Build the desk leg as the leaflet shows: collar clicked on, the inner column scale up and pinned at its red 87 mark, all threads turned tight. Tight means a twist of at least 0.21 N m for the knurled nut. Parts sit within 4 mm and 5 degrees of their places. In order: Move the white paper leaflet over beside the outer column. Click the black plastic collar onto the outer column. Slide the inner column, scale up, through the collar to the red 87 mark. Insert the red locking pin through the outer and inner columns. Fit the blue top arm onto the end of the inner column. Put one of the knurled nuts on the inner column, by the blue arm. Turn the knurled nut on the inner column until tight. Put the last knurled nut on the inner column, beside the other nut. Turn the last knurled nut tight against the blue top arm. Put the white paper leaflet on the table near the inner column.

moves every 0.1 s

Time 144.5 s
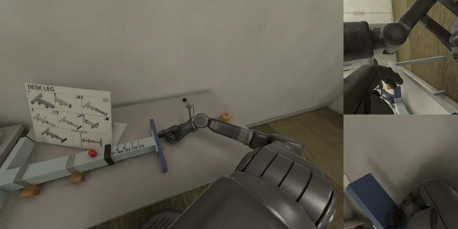C544 R488630346405500470491595530020t515524624i516572625m506544569r490542562l479541556e599596306 L389602212516566574403499522081t515502624i523406625m506405625r490459566l478460559e410579132 E463542

Rt483507500i516494500
Rt485509500i514492500
Rt494509500i505491500
Rt503510499i497490498
Rt509511499i494489498
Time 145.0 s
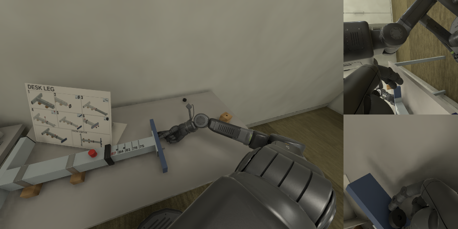C544 R488631346405500470491595530004t498535624i532562625m506544569r490542562l479541556e599596306 L389602212516566574403499522081t515502624i523406625m506405625r490459566l478460559e410579132 E463542

Rt509506500i494492498
Rt508504500i495493498
Rt509504499i494494497
Rt510504499i494494497
Rt511504498i493494497
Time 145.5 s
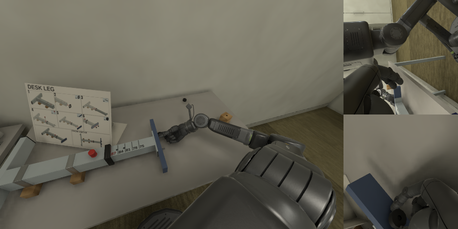C544 R488631346405500470491595530006t503533624i528564625m506544569r490542562l479541556e599596306 L389602211516566574403499522081t515502624i523406625m506405625r490459566l478460559e410579132 E463542

Rt512505498i492493497
Rt512506497i492493497
Rt511508497i493491497
Rt509509498i495490498
Rt505499500i497500500
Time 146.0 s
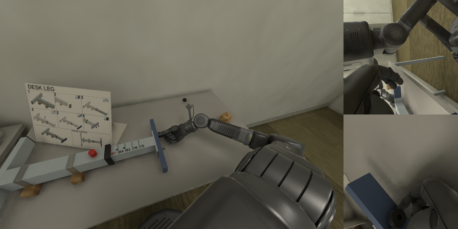C544 R488631345405500470491595530012t513529624i517568625m506544569r490542562l479541556e599596306 L389602211516566574403499522081t515502624i523406625m506405625r490459566l478460559e410579132 E463542

Rt503497500i498503500
Rt502495500i499504500
R499500501t498496500i503503500
Rt490499500i510500500
Rt484505500i516495500
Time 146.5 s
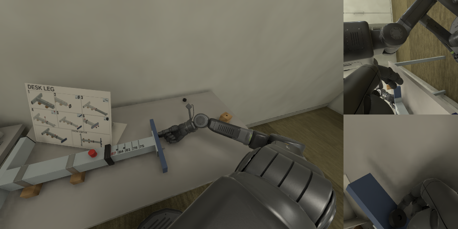C544 R488630346405500470491595530020t515524624i516572625m506544569r490542562l479541556e599596306 L389602212516566574403499522081t515502624i523406625m506405625r490459566l478460559e410579132 E463542

Rt483509500i515492500
Rt490509499i508492499
Rt500510500i500491499
Rt507510499i495490498
Rt509510499i494490498
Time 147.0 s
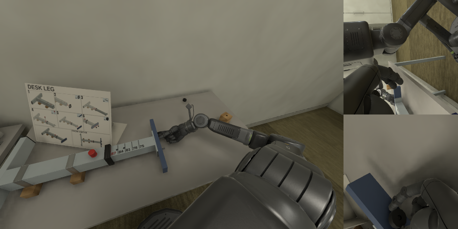C544 R488631346405500470491595530002t500536624i531562625m506544569r490542562l479541556e599596306 L389602212516566574403499522081t515502624i523406625m506405625r490459566l478460559e410579132 E463542

Rt508505500i495493498
Rt508504500i494493498
Rt510504499i494494497
Rt511504498i493494497
Rt511505498i492494497
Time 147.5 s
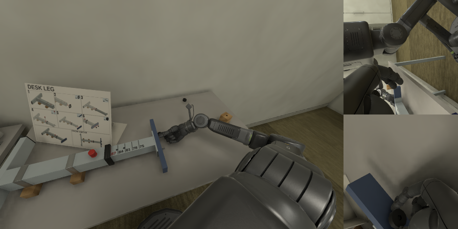C544 R488631345405500470491595530007t504533624i527564625m506544569r490542562l479541556e599596306 L389602211516566574403499522081t515502624i523406625m506405625r490459566l478460559e410579132 E463542

Rt512506497i492493497
R500499501t512507497i493492497
Rt511508497i495491497
Ri497490498
Rt503497500i497501500
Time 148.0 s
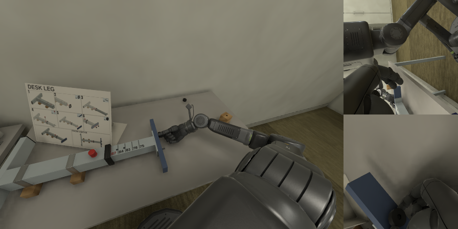C544 R488631345405500470491595530012t515529624i516568625m506544569r490542562l479541556e599596306 L389602211516566574403499522081t515502624i523406625m506405625r490459566l478460559e410579132 E463542

Rt502494500i498504500
Rt500495500i500504500
Rt493498500i507502500
Rt486503500i514497500
Rt483507500i517493500
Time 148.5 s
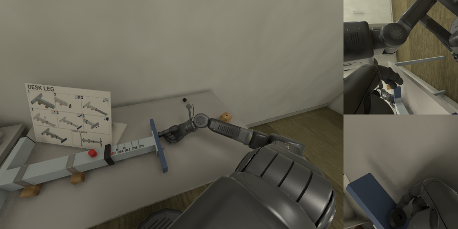C544 R488630346405500470491595530019t509525624i522572625m506544569r490542562l479541556e599596306 L389602212516566574403499522081t515502624i523406625m506405625r490459566l478460559e410579132 E463542

Rt488509500i512491499
Rt496509500i503491499
Rt504510500i496490499
Rt508510499i494490498
Rt508505500i494492498
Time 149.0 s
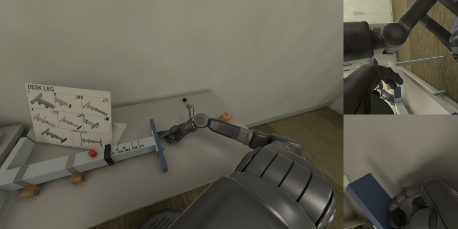C544 R488631346405500470491595530002t500536624i531562625m506544569r490542562l479541556e599596306 L389602211516566574403499522081t515502624i523406625m506405625r490459566l478460559e410579132 E463542

Rt508504500i495493498
Rt509504499i494494497
Rt510504499i493494497
Rt511504498i492494497
Rt512505498i492493497
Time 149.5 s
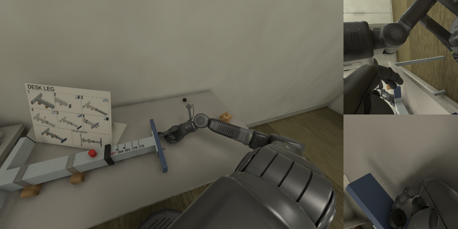C544 R488630345405500470491595530007t504533624i527565625m506544569r490542562l479541556e599596306 L389602211516566574403499522081t515502624i523406625m506405625r490459566l478460559e410579132 E463542

Rt512507497i493492497
Rt511508497i494491497
Ri496490498
Rt504498500i497500500
Rt502495500i498503500
